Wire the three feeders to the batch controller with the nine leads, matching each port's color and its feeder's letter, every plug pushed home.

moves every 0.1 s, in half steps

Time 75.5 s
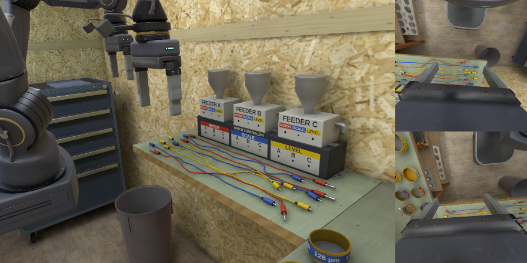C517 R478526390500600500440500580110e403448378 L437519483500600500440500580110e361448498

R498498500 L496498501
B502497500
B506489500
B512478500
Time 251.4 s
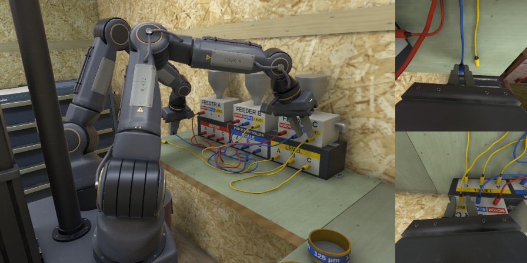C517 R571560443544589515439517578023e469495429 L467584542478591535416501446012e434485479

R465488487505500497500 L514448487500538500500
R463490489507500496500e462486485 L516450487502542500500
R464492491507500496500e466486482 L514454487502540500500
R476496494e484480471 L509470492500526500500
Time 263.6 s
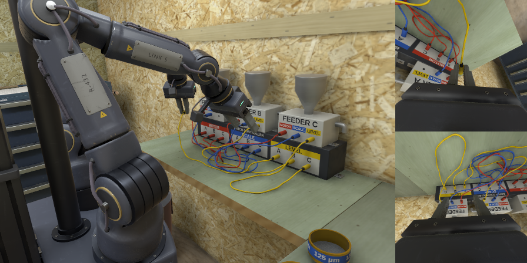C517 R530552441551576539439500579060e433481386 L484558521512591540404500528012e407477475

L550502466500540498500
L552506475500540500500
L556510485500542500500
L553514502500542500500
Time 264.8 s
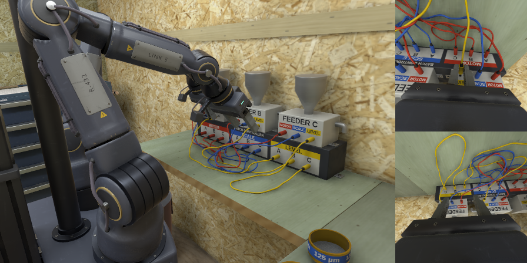C517 R530552441551576539439500579060e433481386 L510566523534591526439500579012e423482482

hold
hold
L500498502
L503496504
L505496505
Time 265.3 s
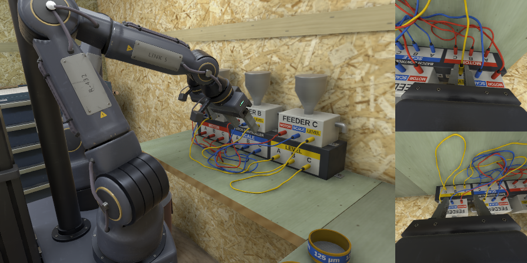C517 R530553441551576539439500579060e433481386 L510566524534591525439501579012e423482482

L507498505
L509500506
L510498508502500498500
L514496511
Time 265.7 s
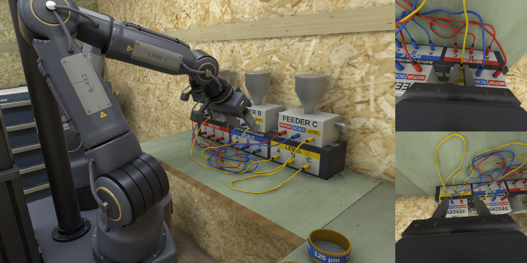C517 R530552441551576539439500579060e433481386 L512566525534591526439501579012e425483483

L517496515503498495500
L514496511
hold
L507496505502500498500
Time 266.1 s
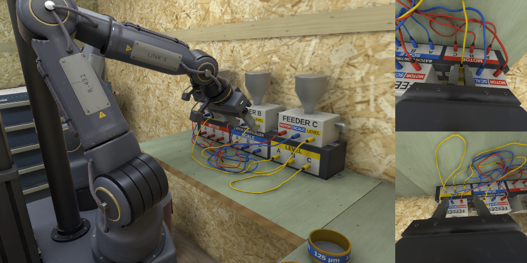C517 R529552441551576539439500579060e433481386 L513566526533591526439500579011e426483483

L502496502502500498510
hold
hold
hold
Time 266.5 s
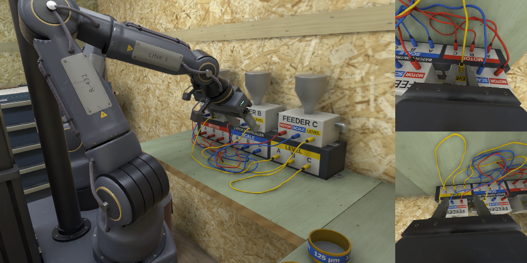C517 R530553441551577539439500579060e433481386 L514566526534590526439500579021e426483483

hold
L497498496
hold
hold
hold
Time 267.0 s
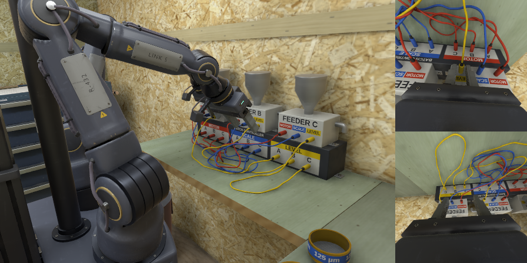C517 R530552441551576539439500579060e433481386 L513566526534590526439501579021e426483483

L488484490
L474470481
L451462461503500495500
L434468446507500493500
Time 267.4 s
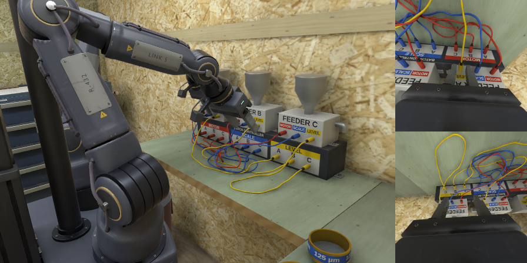C517 R530553441551576539439500579060e433481386 L508561522535590527439501579021e419481481

L424470436511500486500
L422474436515500481500
L421474432516500478500
L426476435515500483538
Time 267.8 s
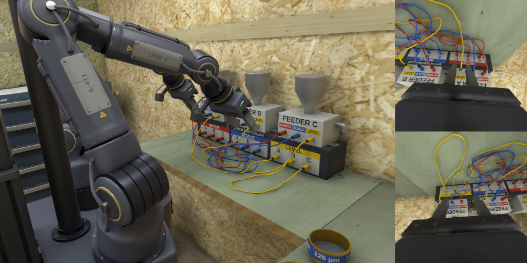C517 R530553441551577539439500579060e433481386 L493556509546582535439501579021e394478477

L440480447510500488500
L460486463505500495500
L478492480
hold
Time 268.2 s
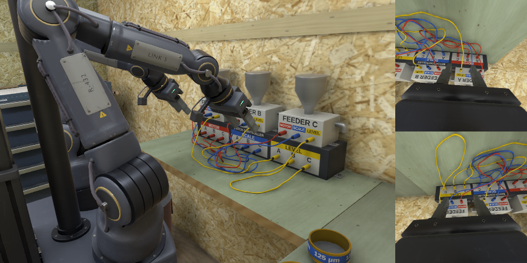C517 R529552441551576539439500579060e433481386 L483553501551577539439500579053e380482479

L500498498500500500500
hold
hold
L500500500
hold
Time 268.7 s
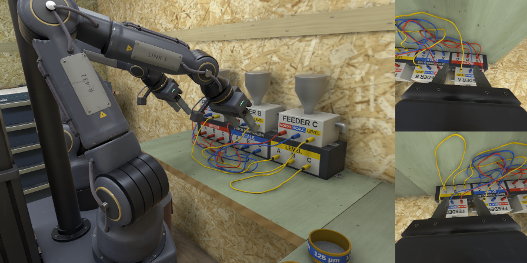C517 R529552441551576539439500579060e433481386 L484553501551577539439500579059e380482479

hold
hold
hold
hold
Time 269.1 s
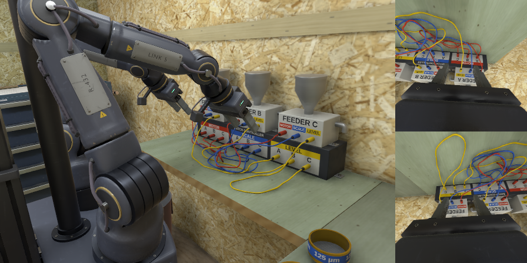C517 R529552441551576539439500579060e433481386 L484553501551577539439500579059e380482479

hold
hold
hold
hold
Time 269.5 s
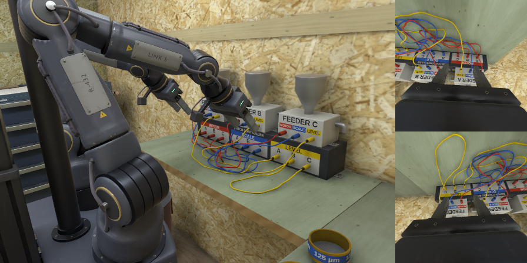C517 R529552441551576539439500579060e433481386 L484553501551577539439500579059e380482479

done
